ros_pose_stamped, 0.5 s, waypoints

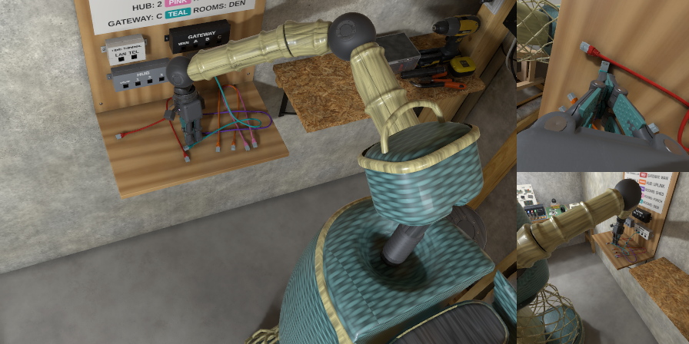R 748 83 926, -31 -5 -95, 95 9 -31, 0. Base. Camera -175 522 2260, 45 -35 -82, -46 -88 12
pose: {position: {x: 0.7483, y: 0.0830, z: 0.9255}, orientation: {x: -0.664, y: -0.731, z: 0.122, w: 0.098}}
gripper: {position: 0.0000}
base: {forward: 0.0000, left: 0.0000, turn_left: 0.000}

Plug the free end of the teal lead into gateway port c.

pose: {position: {x: 0.7492, y: 0.0828, z: 0.9281}, orientation: {x: -0.666, y: -0.729, z: 0.123, w: 0.097}}
base: {forward: -0.0002, left: 0.0000, turn_left: 0.000}
